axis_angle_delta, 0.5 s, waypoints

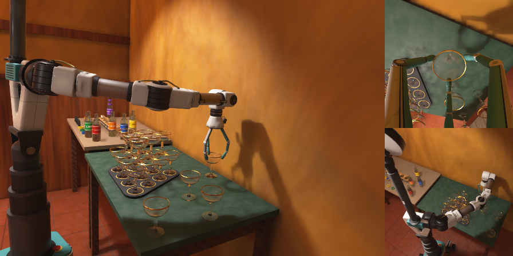R 679 -486 148, 0 0 -100, -45 -89 0, 81, tips 0 -46 199, 41 24 199, -40 24 199. Base. Camera -309 -1207 534, 74 65 -20, 67 -74 7

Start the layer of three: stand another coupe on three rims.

position: -7.6 10.0 17.7; rotation: 0.04 0.05 -1.00 7.7; gripper: 6.6; thumb: 0.0 1.3 -0.2; index: -1.6 -1.0 -0.3; middle: 1.6 -0.9 -0.3
base: 0.0 0.0 0.0
